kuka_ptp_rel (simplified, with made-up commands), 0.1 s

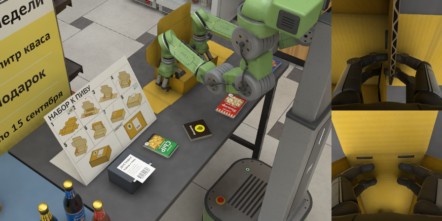R joints -15 -9 53 57 136 125 -28, 485 -90 5, 0 0 -100, -100 2 0, 46, tips 19 -31 130, 18 31 130, -18 30 130, -18 -31 130. L joints -11 -11 59 48 40 -118 -40, 497 116 -3, 1 0 -100, 1 100 0, 0, tips 19 10 127, 18 -3 127, -18 -16 127, -18 1 127. Torso joints 712. Base. Camera -436 1265 1298, 45 -55 -70, -77 -64 0

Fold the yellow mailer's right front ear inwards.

R: PTP_REL {A1 -1.17, A2 0.30, A3 0.95, A4 -0.26, A5 -1.02, A6 1.62, A7 0.16}
R: GRIP(46.8)
